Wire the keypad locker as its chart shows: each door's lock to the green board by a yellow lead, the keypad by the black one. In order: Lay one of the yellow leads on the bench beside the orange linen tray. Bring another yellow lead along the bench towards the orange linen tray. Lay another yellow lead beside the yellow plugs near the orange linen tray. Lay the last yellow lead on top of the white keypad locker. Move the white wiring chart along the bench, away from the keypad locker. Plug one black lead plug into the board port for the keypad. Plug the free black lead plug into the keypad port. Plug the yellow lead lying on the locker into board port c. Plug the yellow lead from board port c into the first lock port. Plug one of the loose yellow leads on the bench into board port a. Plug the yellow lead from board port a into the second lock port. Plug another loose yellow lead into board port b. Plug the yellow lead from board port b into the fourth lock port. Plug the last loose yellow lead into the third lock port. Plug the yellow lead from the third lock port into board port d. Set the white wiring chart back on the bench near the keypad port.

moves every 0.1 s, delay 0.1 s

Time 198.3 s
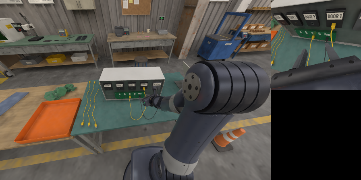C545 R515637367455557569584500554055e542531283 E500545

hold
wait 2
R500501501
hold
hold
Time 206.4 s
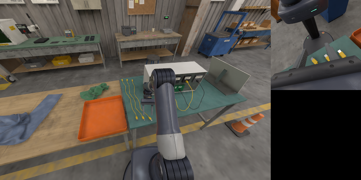C545 R526667345503564423400501497055e534566334 E500545

R507507506497482499500
R507507506498481499500
R507507505498482500500
R508508505498482500500
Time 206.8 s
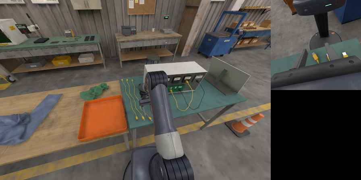C545 R529670348525561425405501470055e528571337 E500545

R508510506498483500500
R507513504498485500500
R506516501498488499500
R505517499499492499500
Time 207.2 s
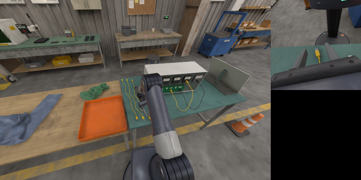C545 R532675350543558431415500448055e523576338 E500545

R504515498500495500500
R503512497
R502509497
R502504498
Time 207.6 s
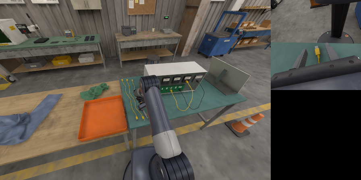C545 R533682350547557433418500442055e520581340 E500545

hold
hold
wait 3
R501499498
hold
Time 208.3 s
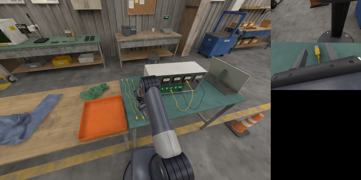C545 R533682350547558433418500443055e520581340 E500545

hold
hold
R501501499500500500478
R501503498
R501505498
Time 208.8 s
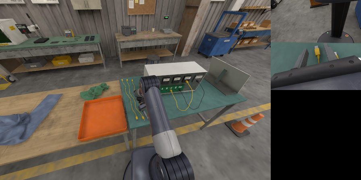C545 R533683349547557433418500443044e520581340 E500545

R501505498
R502505499500499500500
R502505499
R502505498
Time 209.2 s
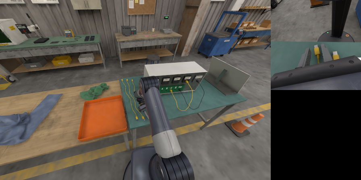C545 R534685349548557433419500442033e520583341 E500545

R501505498
R501505499
R501505499
R501505499
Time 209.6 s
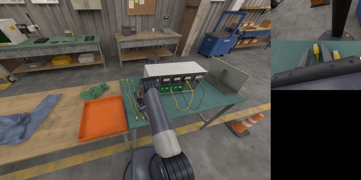C545 R534688349548557433419500442033e520585342 E500545

R501505499
R501505499
R501506499
R501499499
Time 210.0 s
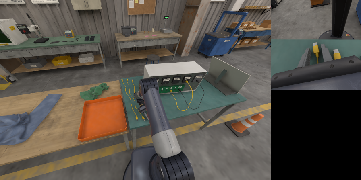C545 R534689349548557433419500442033e520586343 E500545

hold
hold
hold
hold
hold
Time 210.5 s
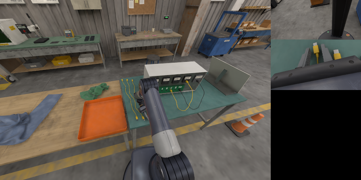C545 R534689349548557433419500442033e520586342 E500545

R500500499500500500467
hold
hold
hold
hold
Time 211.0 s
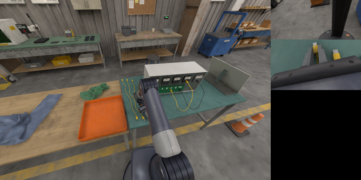C545 R534689349548557433419500442015e520586342 E500545

hold
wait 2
R501494499
R501488499500499501500
R501479499
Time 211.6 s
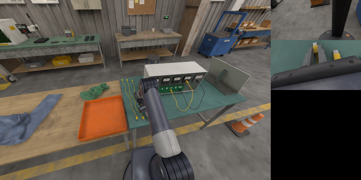C545 R534687349548557433419500442015e520585342 E500545

R501471500500498501500
R500462499501495501500
R499456497502492502500
R499455496502488503500
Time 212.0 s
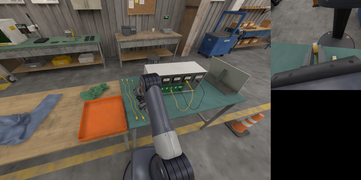C545 R534674349550559437422499437015e520575337 E500545

R499456495503485504500
R499457495503484504500
R499457495503483505500
R498458495503482505500
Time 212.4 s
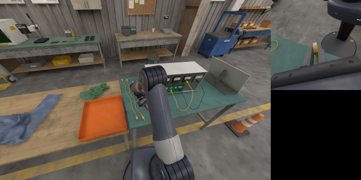C545 R533655347559565452438498421015e520557324 E500545

R497457495504482505500
R497458496504482504500
R498459497503482503500
R499457498502482502500
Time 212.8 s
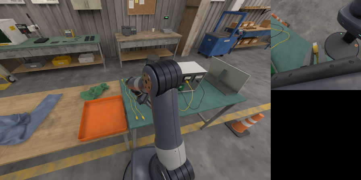C545 R532637346564572473462499407015e522543305 E500545

R499457500502482501500
R499457504501482499500
R499457506501482497500
R499455508501482495500
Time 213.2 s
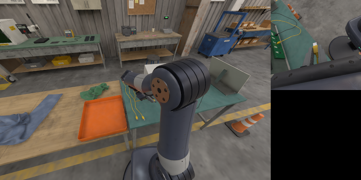C545 R531618347569572493489501401015e527534289 E500545

R500456508501482495500
R499456509501482495500
R499455508501482495500
R499455508501482495500
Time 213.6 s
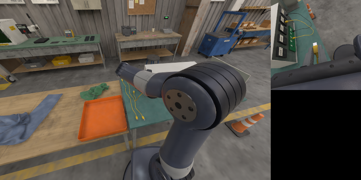C545 R530599350573567514517503401015e531531278 E500545

R499456509501482495500
R499459509501482495500
R501465509501482495500
R506476512501482495500
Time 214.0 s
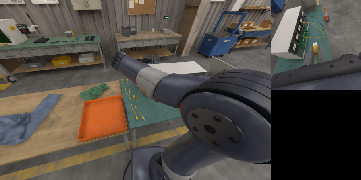C545 R529581354571562535543502410015e537529269 E500545

R511490514501483496500
R516509517501483498500
R521523519501483499500
R524534519500483499500
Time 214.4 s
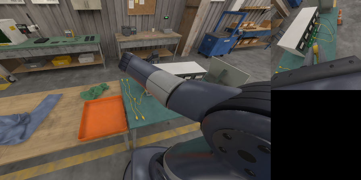C545 R534580361562558553565500424015e542528262 E500545

R525541519500484500500
R526543519501484500500
R526543519500484500500
R524543518498484500500
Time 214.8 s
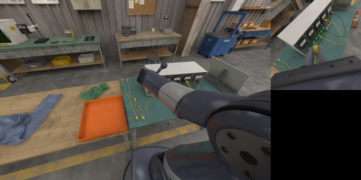C545 R544597370548556567581500442015e543528259 E500545

R523545518497484501500
R521546519495485502500
R520547520493485502500
R519546522492485502500
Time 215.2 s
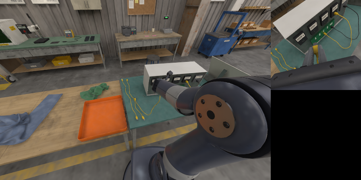C545 R553616379531561573593498462015e542528268 E500545

R519547525493485503500
R519546527495485503500
R519544527497485503500
R518541526500486503500
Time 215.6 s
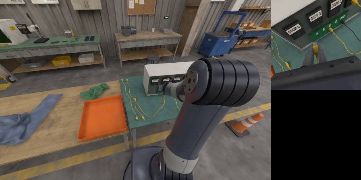C545 R560635390513568572599498485015e545533288 E500545

R517538525502486503500
R517537525505487502500
R517538525507488501500
R516538524508490501500
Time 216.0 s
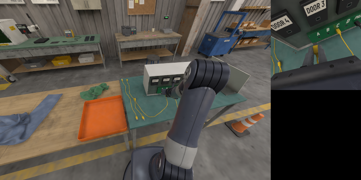C545 R567652402495565576600501505015e556543309 E500545

R513538522507492501500
R509534518505495500500
R504528513503497500500
R501523509502499500500
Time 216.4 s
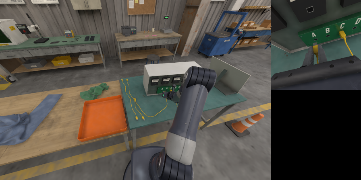C545 R571667411486558580599501516015e566558324 E500545

R500517507
R499510504
hold
hold
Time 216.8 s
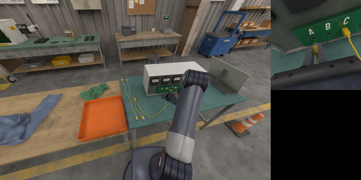C545 R571674414486557581599501517015e567565329 E500545

hold
R500499500
R500499503
R499499505
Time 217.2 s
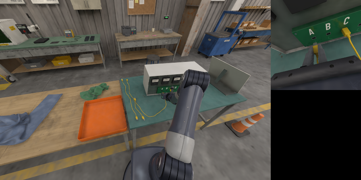C545 R571674414486557581599501517015e567565330 E500545

R499499505
R499498504
R499498504
R499498505
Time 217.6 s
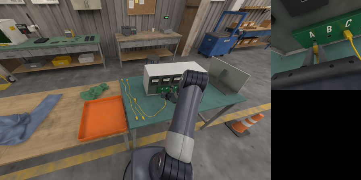C545 R571674417486557581599501517015e567566330 E500545

R500499505
R500499505
R499499505
R499499505
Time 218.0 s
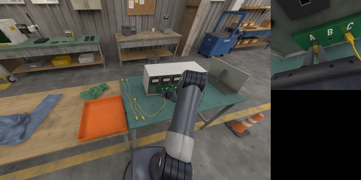C545 R570673419486557581599501517015e566567331 E500545

R499499505
R499499506
R499499507501500499500
R499499508
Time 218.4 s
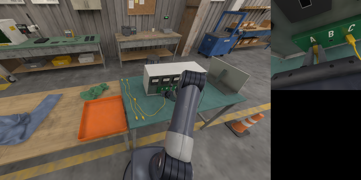C545 R570673421486558580599500517015e566567332 E500545

R499499510
R499499510
hold
R499499505
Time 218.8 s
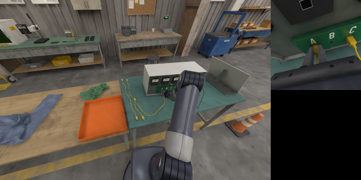C545 R570673422486558580599500517015e565568333 E500545

R500499503
R500499501
R500499498
R500499496
hold
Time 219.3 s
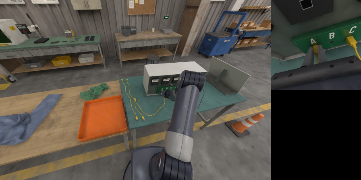C545 R570673422486557581599500517015e565568332 E500545

hold
R500499498
hold
hold
hold
